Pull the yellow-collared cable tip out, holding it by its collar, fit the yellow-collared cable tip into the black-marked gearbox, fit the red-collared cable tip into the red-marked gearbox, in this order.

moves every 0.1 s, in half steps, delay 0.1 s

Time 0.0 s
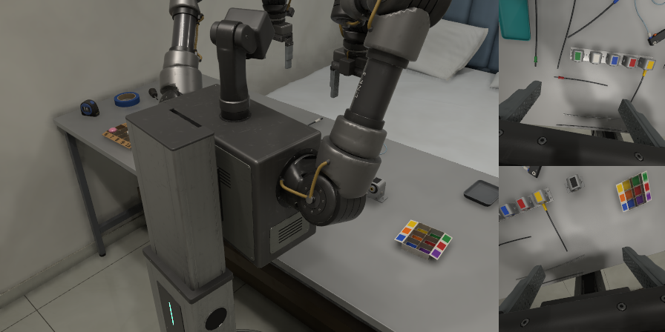C532 R563621518500600500563500423110e567540450 L519626608500600500563500423110e458558594

hold
B500500497
B499500491
B497500481
B495500471
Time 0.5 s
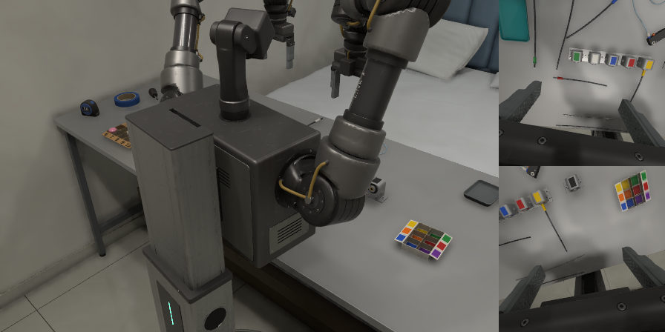C532 R564621517500600500561500421110e566540447 L522626607500600500561500421110e461558595

L503498496 B494500461
R500500496 B493500452
R501500497 B492500443
L502500499 B491501436
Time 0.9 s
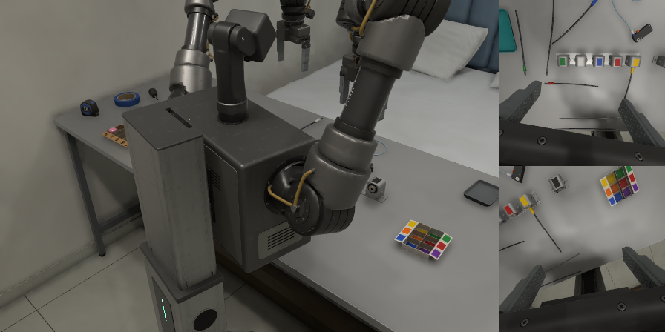C532 R566621506500600500553500415110e562540439 L535626601500600500553500415110e471558595

R501498497 B490501429
L501500497 B488501424
B488501421
R499500498 B488501417
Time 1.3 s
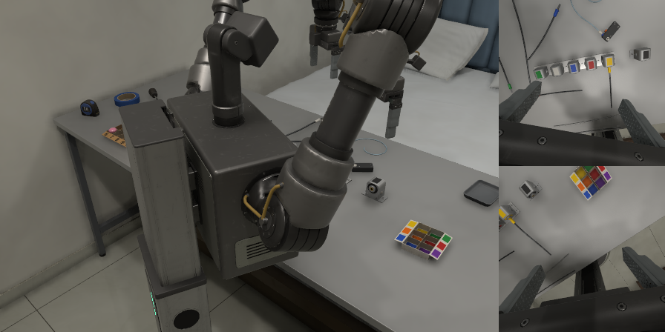C532 R569621482500600500532500405110e548540416 L560626581500600500532500405110e498558590

B488501415
B487501412
B487501414
B487501414
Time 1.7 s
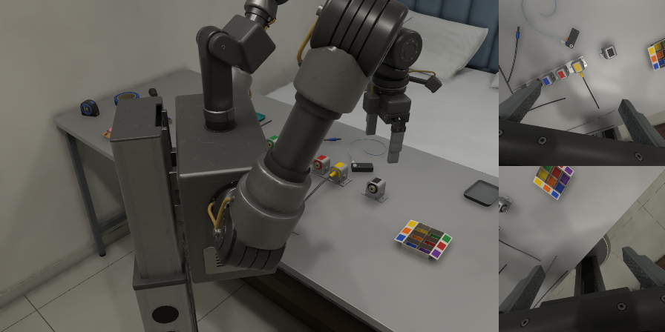C532 R565621457500600500508500400110e529540398 L581626556500600500508500400110e523558579

B487501417
B488501421
B489501427
B490501433
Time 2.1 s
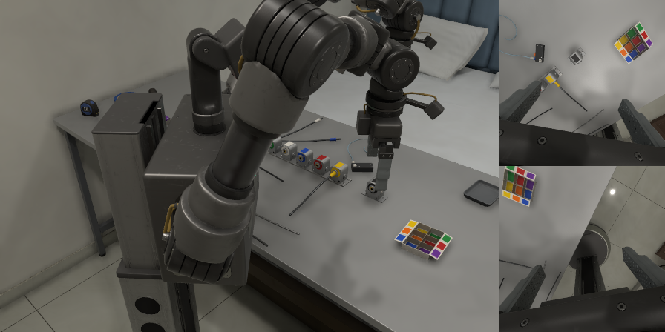C532 R558621438500600500487500401110e513540389 L593626531500600500487500401110e539558568

B491501438
B492501446
B493500455
R501500502 B495500464
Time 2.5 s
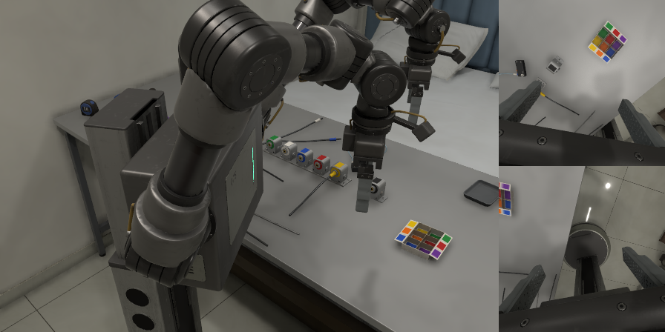C532 R548621422500600500470500405110e492540381 L599626508500600500469500405110e555558551

L500500504 B496500473
R502500503 B498500483
L500500504 B498500492
B492500498
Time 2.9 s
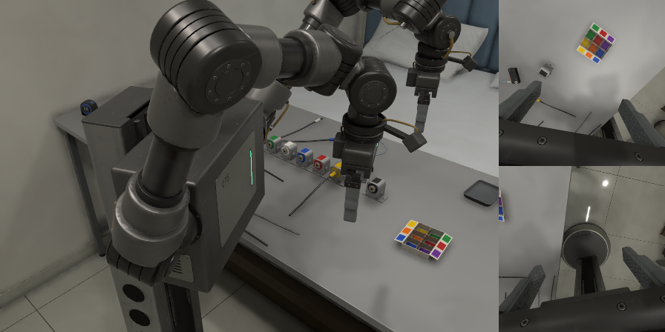C532 R544621418500600500464500407110e486540380 L601626500500600500464500407110e558558547

B480500500
B465500501
B453500501
B443500501
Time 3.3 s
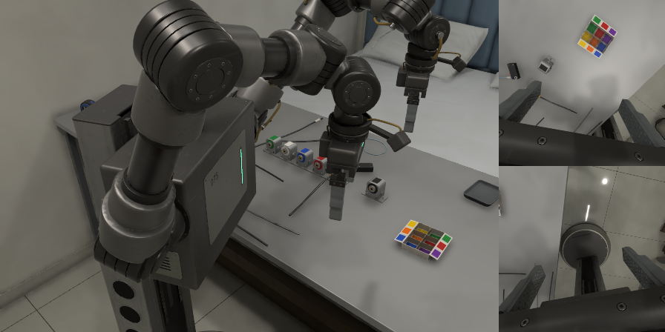C532 R536622421500600500464500407110e479540383 L593626504499600500464500407110e552558549

B437500501
B436500501
B439500501
B446500501
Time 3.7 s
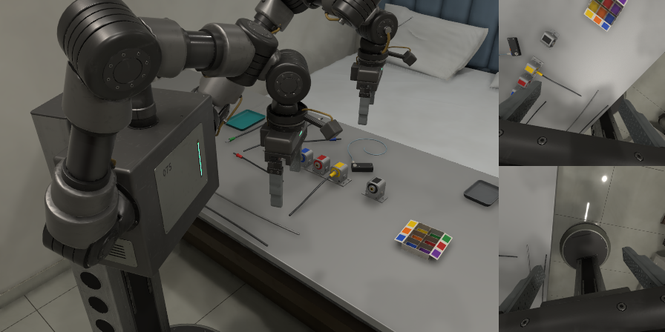C532 R511621431500600500464500407110e457540392 L568625513500600500464500407110e528558558

B456500500
B470500500
B485500500
B496500503
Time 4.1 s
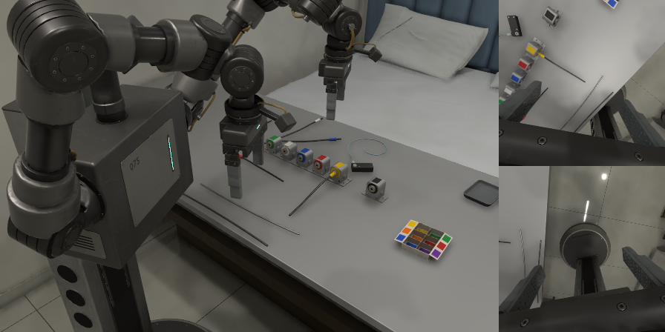C532 R495621437501600500464500407110e438540399 L551625520501600500464500407110e510558565

B500500508
B500500516
B499500525
R494496506 L494496506 B498500533
